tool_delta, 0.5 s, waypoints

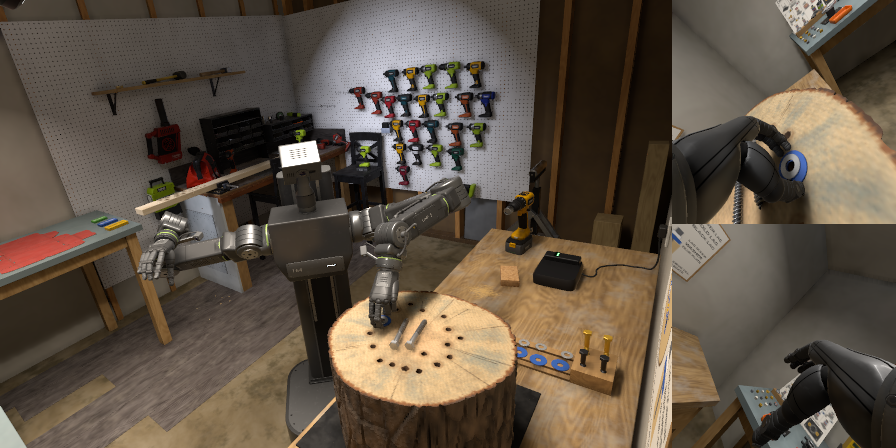R -499 466 896, 5 77 -64, 5 -64 -76, 81, tips 13 -10 103, 18 89 104, 3 90 105, -11 90 102, -24 88 86. L 36 598 822, 0 100 0, 40 0 92, 40, tips 12 -12 105, 20 -65 106, 5 -65 105, -8 -36 48, -18 -35 44. Base. Camera 1566, -5 38 92, 99 12 0

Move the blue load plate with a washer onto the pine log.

R500500500t500500500 L500500501500500500507t500503500i500495500m500495500r500501503l501501503 B500500500
